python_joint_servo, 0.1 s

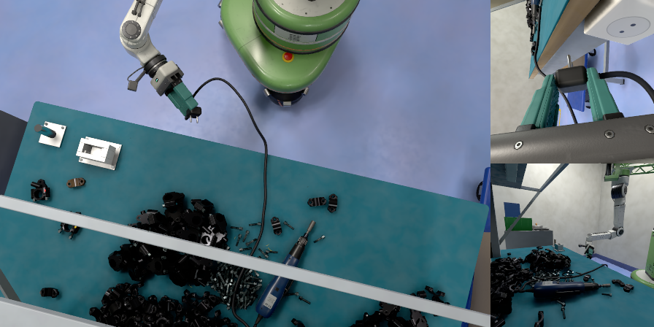R joints -59 -23 26 105 86 -63 155, 535 268 730, -12 96 -25, 47 -16 -87, 37. Torso joints 470. Camera 549 625 1768, -6 -14 -99, -85 52 -2
arm.servo_j([-1.025, -0.397, 0.453, 1.838, 1.505, -1.105, 2.701])
arm.gripper.move(0.037)
torso.move(0.470)

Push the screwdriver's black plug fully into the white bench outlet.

arm.servo_j([-0.984, -0.354, 0.470, 1.697, 1.634, -1.126, 2.671])
arm.gripper.move(0.026)
